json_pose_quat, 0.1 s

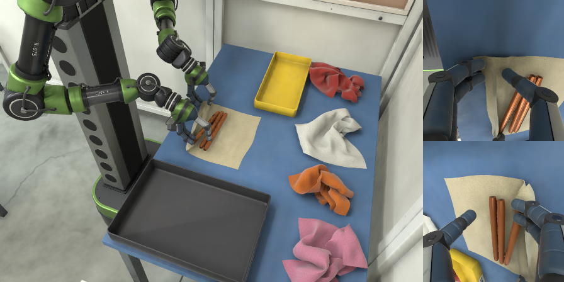R 363 -132 48, 47 0 -88, -88 0 -47, 52, tips 0 -34 145, 12 33 147, -12 36 147. L 296 65 22, 24 0 -97, 97 -1 24, 23, tips 0 21 145, 12 -20 147, -12 -19 147. Base. Camera 672 -813 892, -24 61 -75, 93 37 0
{"right": {"position": [0.363, -0.132, 0.048], "rotation": [0.170, -0.686, 0.686, -0.171], "gripper": 0.052, "thumb": [0.000, -0.034, 0.145], "index": [0.012, 0.033, 0.147], "middle": [-0.012, 0.036, 0.147]}, "left": {"position": [0.296, 0.065, 0.022], "rotation": [0.085, 0.705, 0.699, 0.085], "gripper": 0.023, "thumb": [0.000, 0.021, 0.145], "index": [0.012, -0.020, 0.147], "middle": [-0.012, -0.019, 0.147]}, "base": [0.000, 0.000, 0.000]}

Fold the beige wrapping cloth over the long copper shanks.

{"right": {"position": [0.355, -0.131, 0.041], "middle": [-0.012, 0.034, 0.147]}, "left": {"position": [0.297, 0.065, 0.021], "rotation": [0.086, 0.705, 0.699, 0.085], "gripper": 0.024, "thumb": [0.000, 0.021, 0.146], "index": [0.012, -0.022, 0.148], "middle": [-0.012, -0.020, 0.147]}}
